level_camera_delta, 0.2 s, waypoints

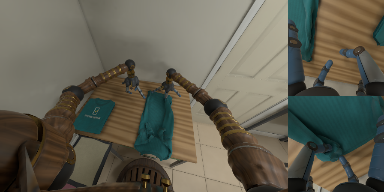R 230 773 676, 0 100 0, 19 0 98, 42, tips 0 -33 179, 146 0 158, 0 29 178, -146 0 157. L -106 678 647, 0 100 0, -66 0 -75, 40, tips 0 30 179, 145 0 159, 0 -30 179, -145 0 159. Base. Head 11 49. Camera 1595, 0 76 65, 100 0 0

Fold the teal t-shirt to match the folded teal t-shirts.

R499497502500500500509t500497500i500500500m500506500r500500500 L500500500500500500501t500500500i502500498m500500500r498500499 B500500500
